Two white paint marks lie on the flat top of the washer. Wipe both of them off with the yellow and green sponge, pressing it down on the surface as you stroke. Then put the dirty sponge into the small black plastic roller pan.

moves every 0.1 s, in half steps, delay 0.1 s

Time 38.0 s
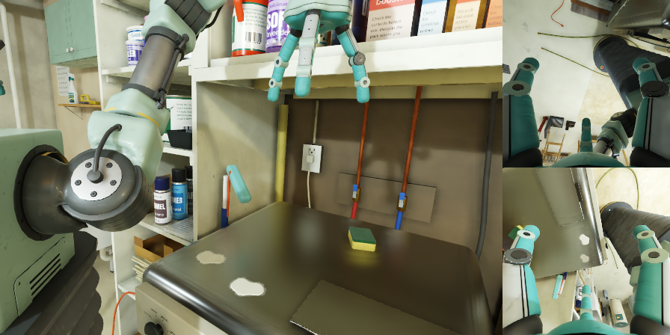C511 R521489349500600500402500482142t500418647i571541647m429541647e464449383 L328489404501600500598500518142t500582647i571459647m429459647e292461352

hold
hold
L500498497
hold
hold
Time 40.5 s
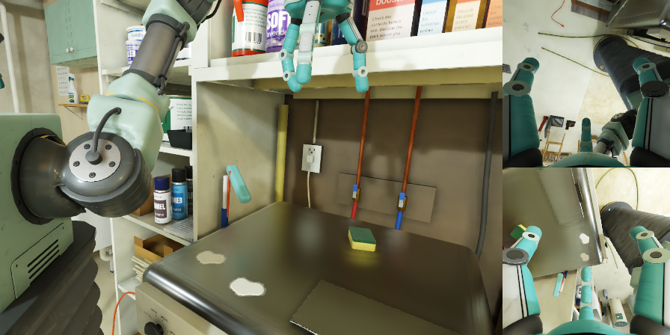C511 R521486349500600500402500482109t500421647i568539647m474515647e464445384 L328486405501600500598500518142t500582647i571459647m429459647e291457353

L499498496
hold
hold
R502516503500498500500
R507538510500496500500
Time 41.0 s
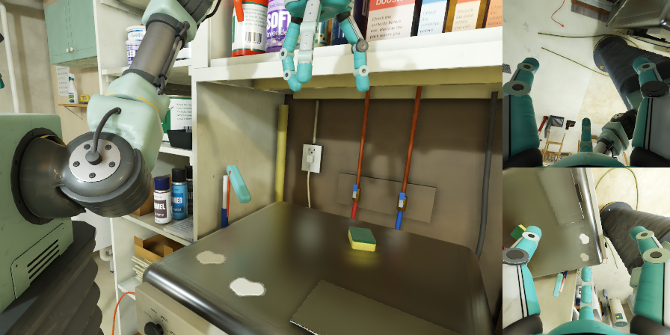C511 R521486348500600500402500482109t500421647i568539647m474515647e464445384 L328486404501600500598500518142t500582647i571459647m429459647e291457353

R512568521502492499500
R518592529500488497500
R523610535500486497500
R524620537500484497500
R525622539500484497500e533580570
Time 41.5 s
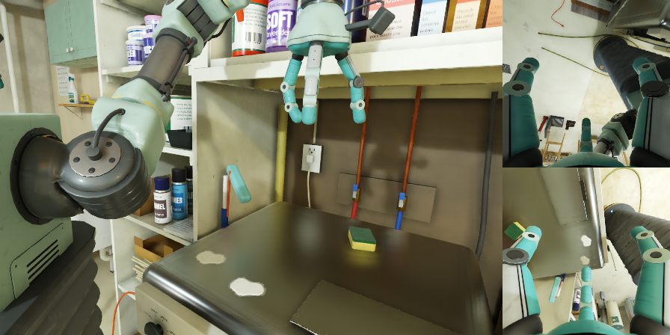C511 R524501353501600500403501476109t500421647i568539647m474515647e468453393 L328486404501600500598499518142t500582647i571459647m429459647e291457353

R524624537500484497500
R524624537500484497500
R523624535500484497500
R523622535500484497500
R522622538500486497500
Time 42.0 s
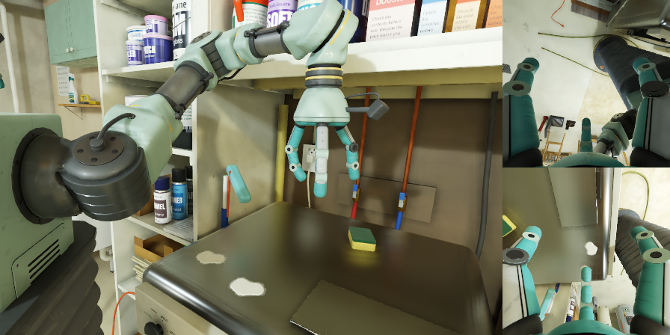C511 R530530363502600500407502463109t500421647i568539647m474515647e476473408 L328486404501600500598500518142t500582647i571459647m429459647e291457353

R524622540502484496500
R526620543502484496500e516602543
R532614551502484496500e512602538
R539604561500484497500e507602534
R548590574500482497500e501594529
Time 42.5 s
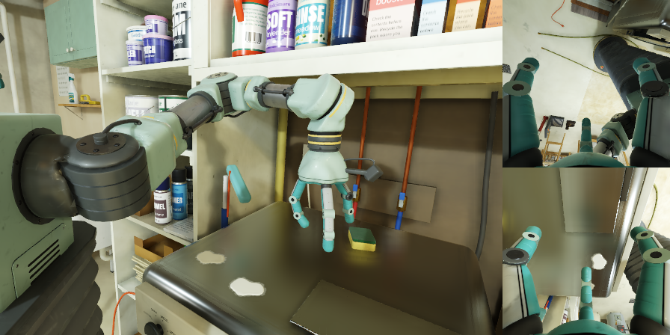C511 R535554371504600501411504454109t500421647i568539647m474515647e480490415 L328486404501600500598499518142t500582647i571459647m429459647e291458353

R553578585502482496500
R560560595502482496500
R565542601502482496500
R568526606502482496500
R568516609502484496500
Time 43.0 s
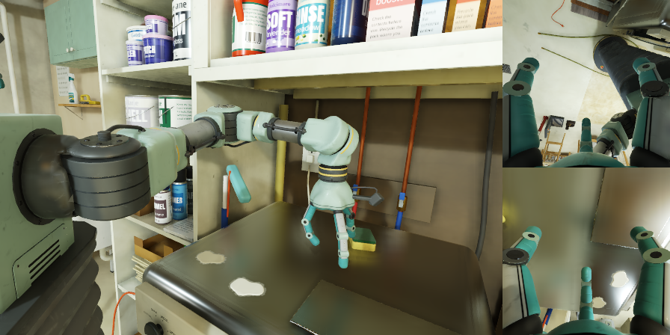C511 R547570390506600502418506442109t500421647i568539647m474515647e481507419 L328486405501600500598500518142t500582647i571459647m429459647e291458353

R569508610502484496500
R572506611502484496500
R572506611502484496500
R571504609502484496500
R568504606503486498500
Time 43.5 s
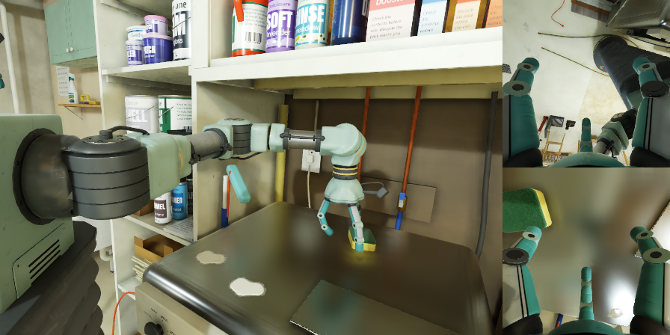C511 R562574414507600503426507433109t500421647i568539647m474515647e489515417 L328486405501600500598500518142t500582647i571459647m429459647e291457353

R567502600503486498500
R557502582502488496500
R541500564502490496500
R522498538
hold
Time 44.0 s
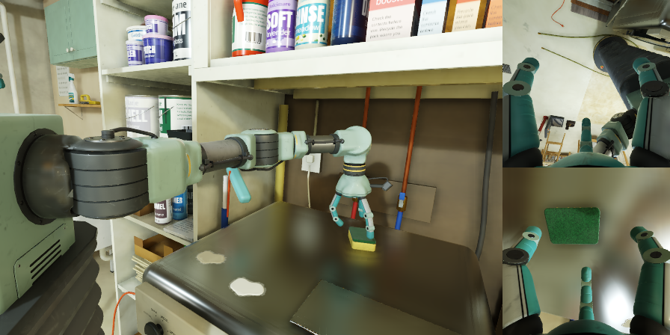C511 R576576436508600504434508426109t500421647i568539647m474515647e507520406 L328486404500600500598500518142t500582647i571459647m429459647e291458352

hold
hold
hold
hold
hold
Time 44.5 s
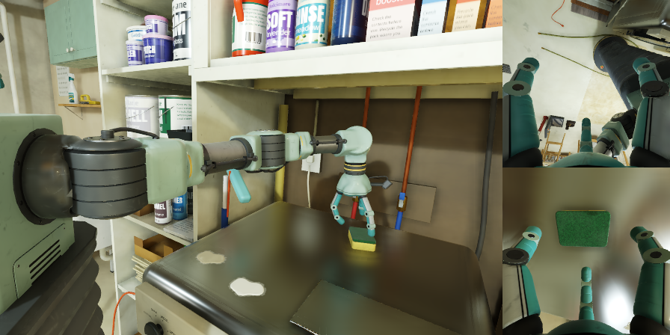C511 R577576437509600505434509425109t500421647i568539647m474515647e507520406 L328486405501600500598499518142t500582647i571459647m429459647e291458352

hold
R498494494
hold
hold
hold
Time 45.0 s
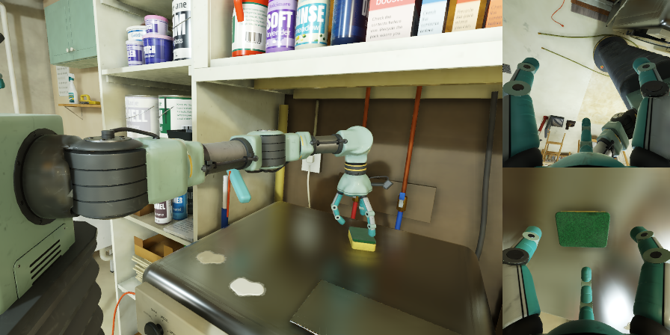C511 R577576437509600505434509425109t500421647i568539647m474515647e507519406 L328486404500600500598500518142t500582647i571459647m429459647e291458353

hold
R501514502
R506530505498500501500
R510548507
R512554506
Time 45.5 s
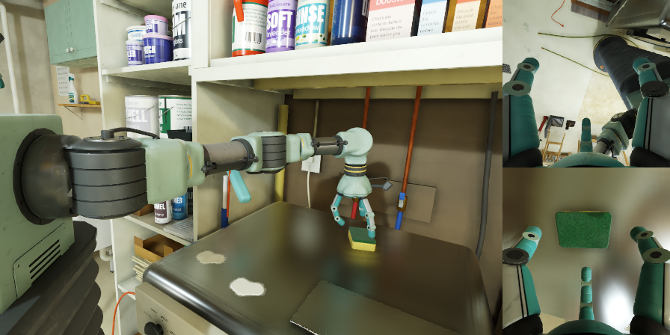C511 R578578438508600504434509425109t500421647i568539647m474515647e509521405 L328486405501600500598499518142t500582647i571459647m429459647e291458352

R507550503
R500542500
R496524498
hold
hold
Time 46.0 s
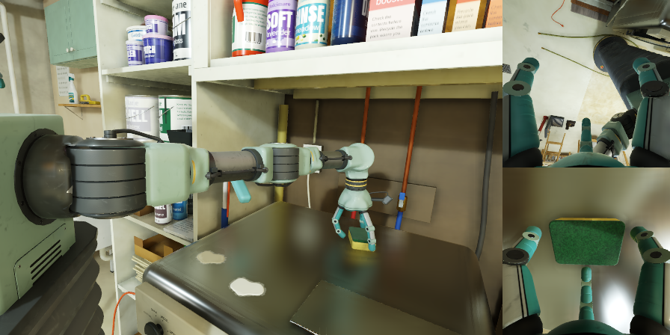C511 R580588439508600504434508425109t500421647i568539647m474515647e515526399 L328486404500600500598500518142t500582647i571459647m429459647e291458352

hold
hold
hold
hold
hold
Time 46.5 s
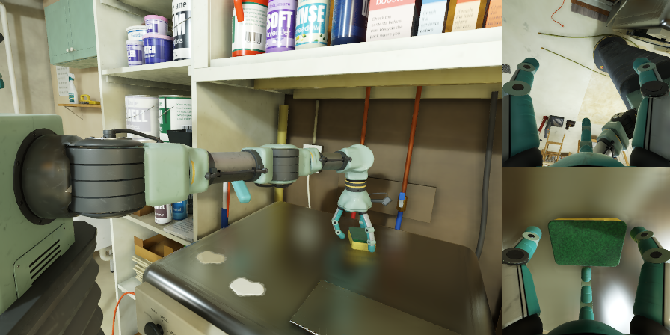C511 R580589439508600504434508425109t500421647i568539647m474515647e515527399 L328486404500600500598500518142t500582647i571459647m429459647e291458352

R492496496
hold
hold
hold
hold
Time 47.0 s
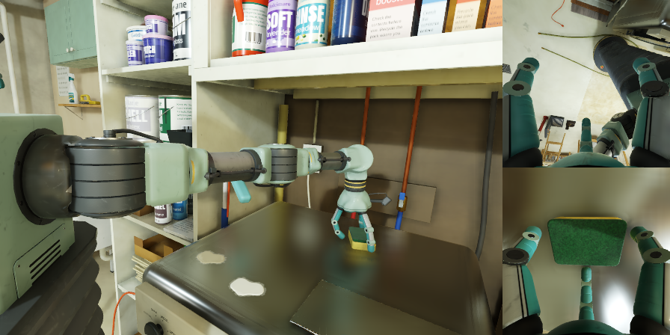C511 R579589439508600504434508425109t500421647i568539647m474515647e514527400 L328486405500600500598500518142t500582647i571459647m429459647e291458352

Rt500507500i495497500m508495500
Rt500516502i488493503m511494501
Rt500517502i488493502m511493500
Rt500517500i488493501m509495499
Rt500514499i491495500
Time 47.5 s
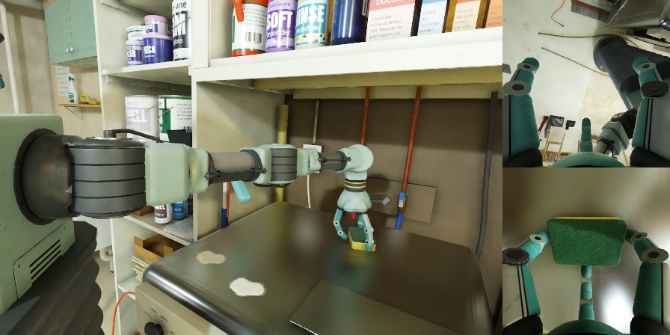C511 R579589439508600504434508425086t500435649i558534649m483510648e514527400 L328486404500600500598500518142t500582647i571459647m429459647e291458352

Rt500510498i492495499
Ri492495499
Ri492495498
hold
hold
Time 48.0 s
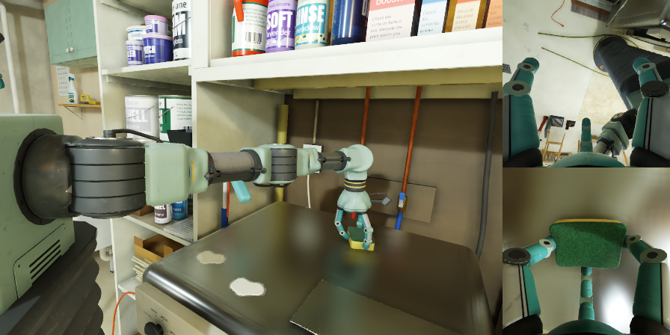C511 R579589439508600504434508425068t500447647i549529648m486508647e514527400 L328486405500600500598500518142t500582647i571459647m429459647e291458352

hold
R494476495
R490458493501504502500
R476454483501512502500
R460464472500520500500
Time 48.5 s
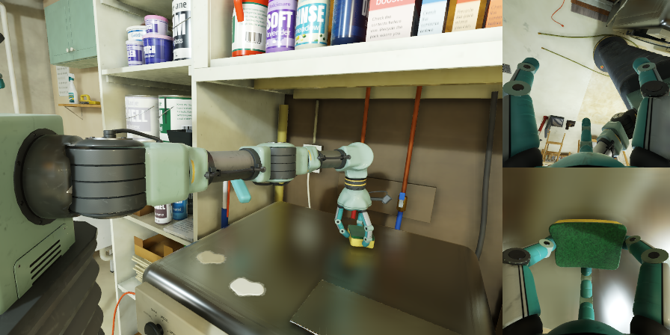C511 R579586439508600504434508426067t500447647i548529647m486508647e513525401 L328486405500600500598500518142t500582647i571459647m429459647e291458352

R448474461500528500500
R436484455500534500500
R427490446500542500500
R422496443498546501500
R422498443498548501500
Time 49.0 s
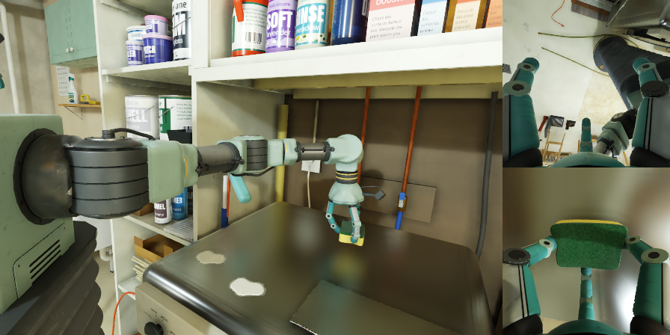C511 R567581431509600503418509444067t500447647i548529647m486508647e491524416 L328486405500600500598500518142t500582647i571459647m429459647e291458353

R423500444498548501500
R424500446498548501500
R427500446497548500500
R427500446497548500500
R428500448498548501500
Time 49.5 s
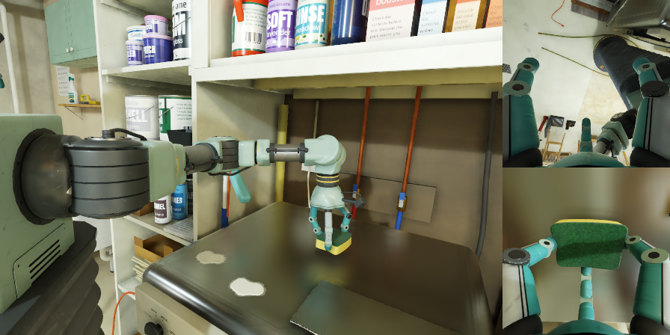C511 R553582420509600500404509472067t500447647i548529647m486508647e478526421 L328486404500600500598500518142t500582647i571459647m429459647e291457353

R428498448498548501500
R428498448500546500500
R428498448500546500500
R428500448501546502500
R430500450500548503500
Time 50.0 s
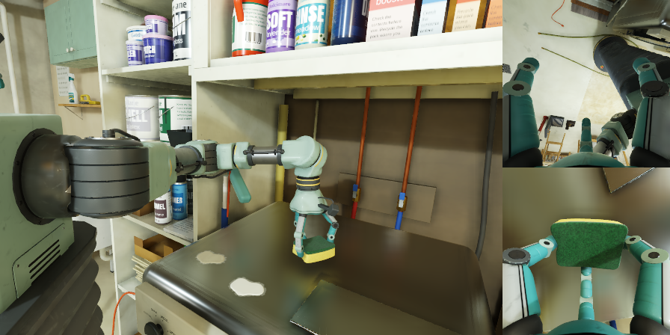C511 R538582410509600497401509506067t500447647i548529647m486508647e464529424 L328486404500600500598500518142t500582647i571459647m429459647e291457353

R428500448498548501500
R428498448498548501500
R427498446498546501500
R427498446500546500500
R426500445500548500500
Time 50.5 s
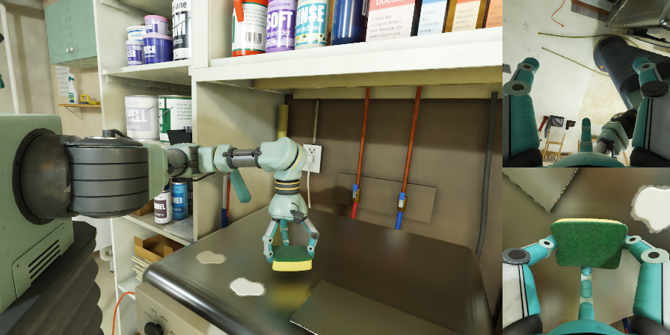C511 R521582398507600494410509543067t500447647i548529647m486508647e452532425 L328486404500600500598500518142t500582647i571459647m429459647e291457353

R424500446500548500500
R424500446500546503500
R428500448500542503500
R440500454500536503500
R454498464500526500500
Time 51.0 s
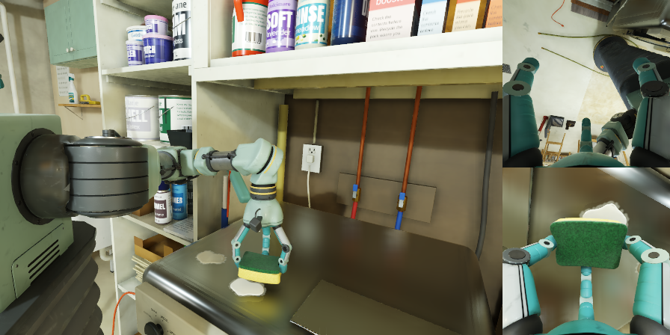C511 R507583388504600493428508569067t500447647i548529647m486508647e444534424 L328486404501600500598500518142t500582647i571459647m429459647e291457353

R474498477500516500500
R487498489
hold
hold
hold
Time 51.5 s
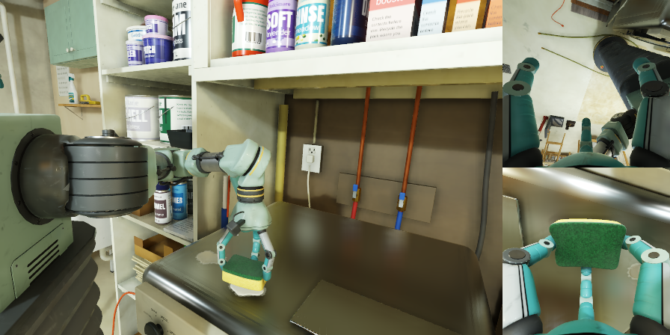C511 R501583384503600492437508577067t500447647i548529647m486508647e441535424 L328486404501600500598499518142t500582647i571459647m429459647e291457353

hold
hold
R503498498
R506500498
hold
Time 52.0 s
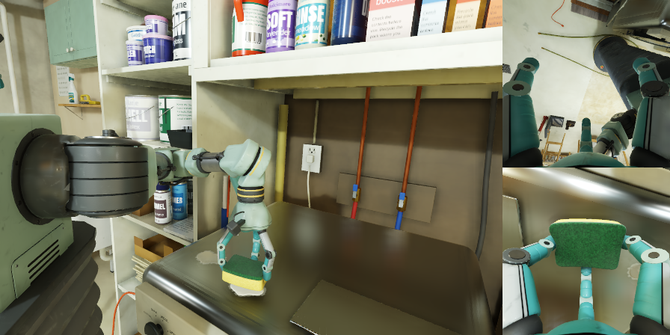C511 R501583384503600492437508577067t500447647i548529647m486508647e441535424 L328486404501600500598499518142t500582647i571459647m429459647e291457353

hold
hold
hold
hold
Re492464503
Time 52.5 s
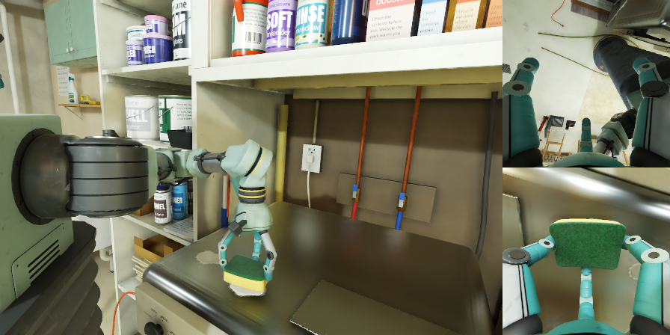C511 R501583384503600492437508577067t500447647i548529647m486508647e441535424 L328486404501600500598499518142t500582647i571459647m429459647e291457353

Re487436507
Re492410506
Re492406503
Re497400500
Re505398494
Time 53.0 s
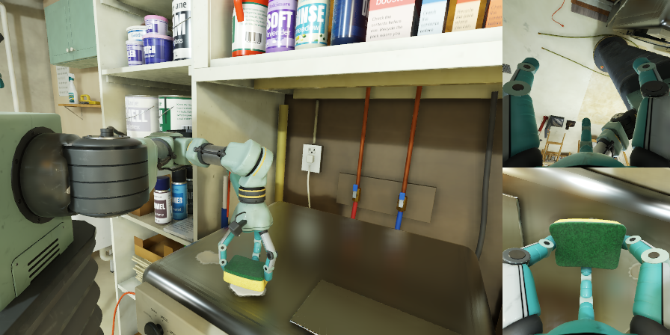C511 R501583384503600492437508577067t500447647i548529647m486508647e441522425 L328486404501600500598499518142t500582647i571459647m429459647e291457353

Re507394490
Re514398485
Re520400480
Re524398475
Re532400470
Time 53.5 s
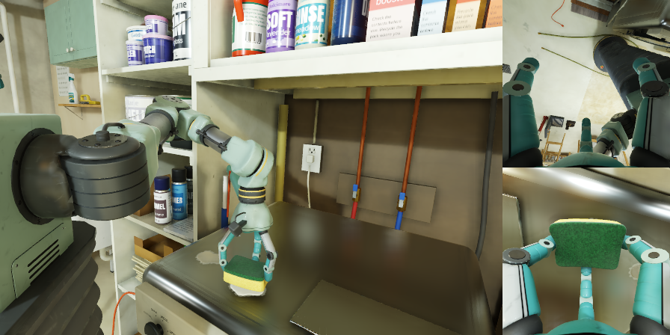C511 R501583384503600492437508577067t500447647i548529647m486508647e445500423 L328486404501600500598499518142t500582647i571459647m429459647e291457353

R500500497e534412468
R500510497e526452481
R499524498e516496498
R499534498
R500534500
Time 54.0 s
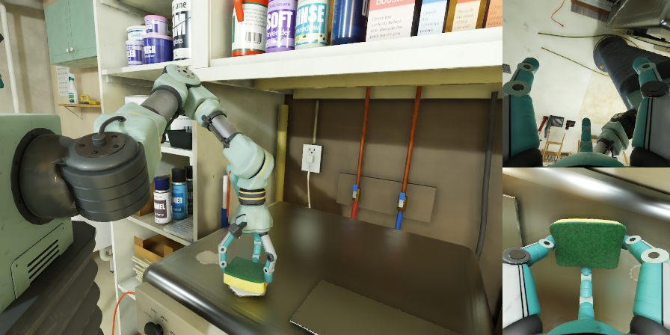C511 R501586384503600492437508577067t500447647i548529647m486508647e453486419 L328486404501600500598499518142t500582647i571459647m429459647e291457353

R502524503
R499512506
R491504501
R484500494
R486500483
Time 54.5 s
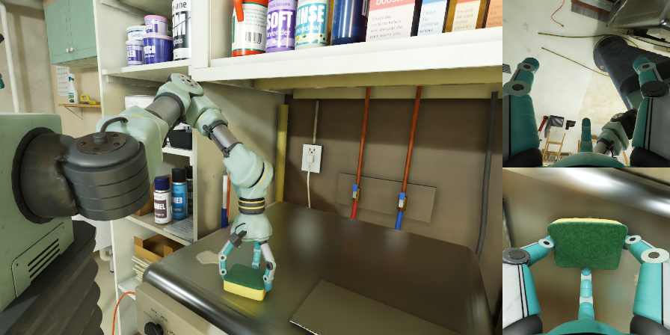C511 R501590385503600492437508577067t500446647i547528646m487507647e452490420 L328486404501600500598499518142t500582647i571459647m429459647e291457353

R491500474
R509500471
R524500475
R536500492e535498497
R536500509
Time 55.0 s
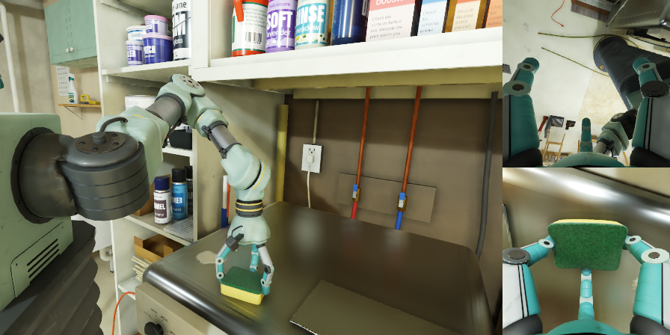C511 R502590381503600492437508577067t500447647i547529646m487508647e457490420 L327486405501600500598499518142t500582647i571459647m429459647e291457353

R527498527
R511498536
R494498539
R476500532
R464500518
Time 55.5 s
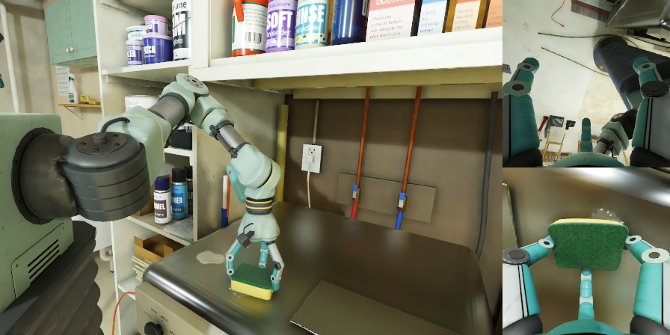C511 R505590386503600492437508577067t500446647i548528646m487507647e456490420 L328486404501600500598500518142t500582647i571459647m429459647e291457353

R457500501
R458498483
R466498470
R480500458
R495500455e526498499
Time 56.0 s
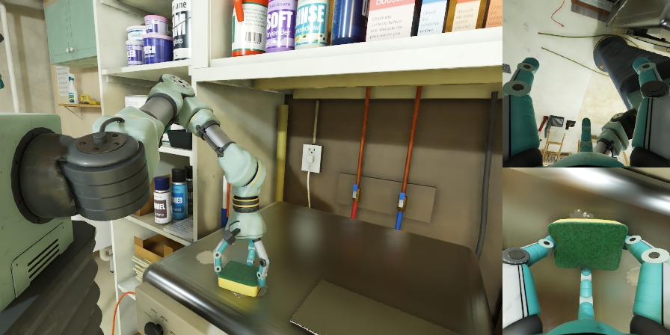C511 R498590387503600492437509577067t500446647i548529646m487507647e447490420 L328486404501600500598499518142t500582647i571459647m429459647e291457353

R512500455
R526500461
R539500475
R545500490
R543500509
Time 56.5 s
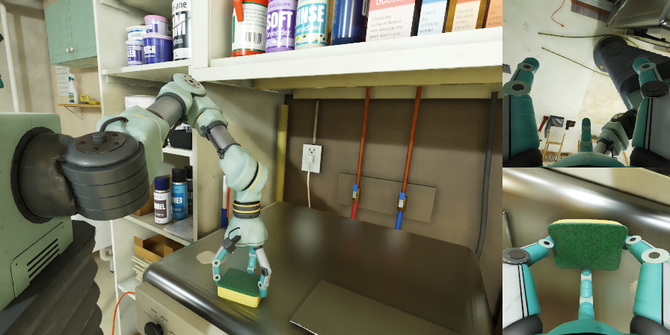C511 R500590379503600492437508577067t500447647i547529646m487508647e456490420 L328486404501600500598499518142t500582647i571459647m429459647e291457353

R537498520
R523498533
R511496539
R496486540
R482474537
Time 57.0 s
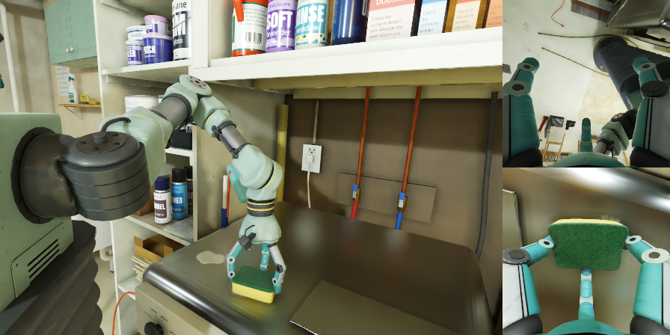C511 R506590384503600492437508577067t500447647i548529646m487508647e458490420 L328486404501600500598499518142t500582647i571459647m429459647e291457353

R460466544e424474490
R438466557e395476487
R415476571e371490484
R402486580e363502480
R395494587e365506473
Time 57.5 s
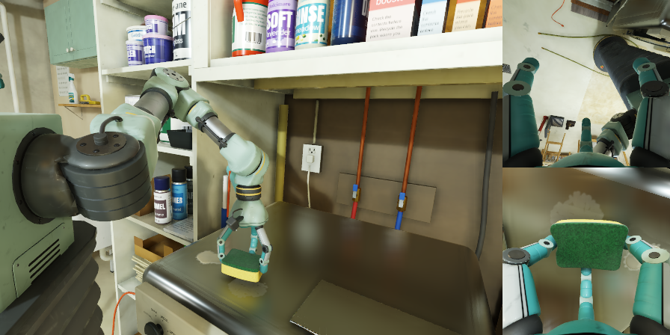C511 R498585395503600492437508577067t500447647i548529646m487508647e441486418 L328486404500600500598500518142t500582647i571459647m429459647e291457353

R398500585e380512470
R415512571
R438524551
R467532526
R489530508
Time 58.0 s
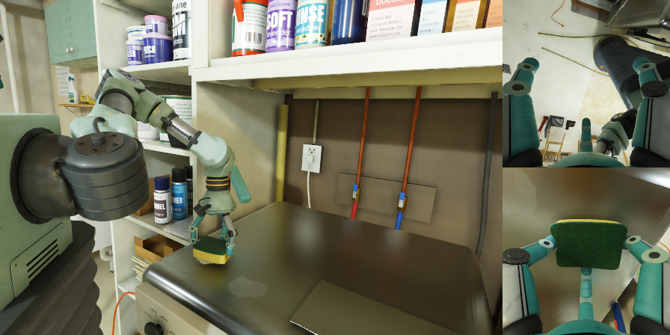C511 R478586412504600492437509577067t500447647i548529646m487508647e417489413 L327486404501600500598499518142t500582647i571459647m429459647e291457353

R504520499
R513510501
R510502507
R502500516
R489500515
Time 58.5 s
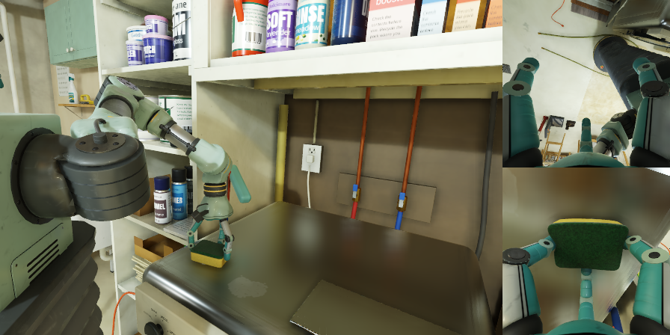C511 R477590413503600492437508577067t500447647i548529646m487508647e417493414 L327486404501600500598499518142t500582647i571459647m429459647e291457353

R476500507
R473500490
R477500475
R492498461
R510498459e512494503
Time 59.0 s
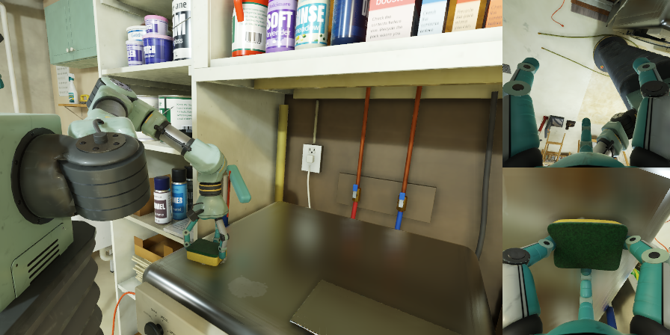C511 R473590414503600492437508577067t500447647i548529646m487507647e412494412 L327486405501600500598499518142t500582647i571459647m429459647e291457353

R529500465e534492513
R541500478
R546500499
R542500517
R528500532
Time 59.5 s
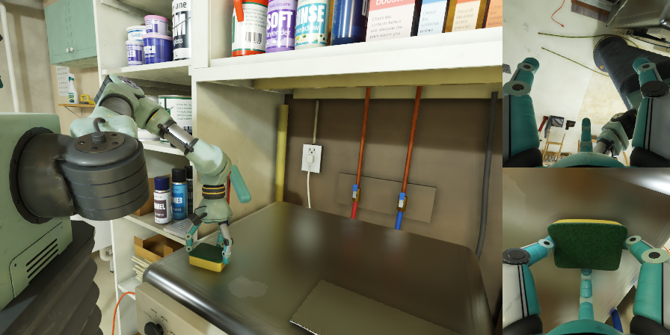C511 R478590409503600492437508577067t500447647i548529646m487508647e420492415 L327486404501600500598499518142t500582647i571459647m429459647e291457353

R514500540
R496498540
R481498536
R467500526
R459500512
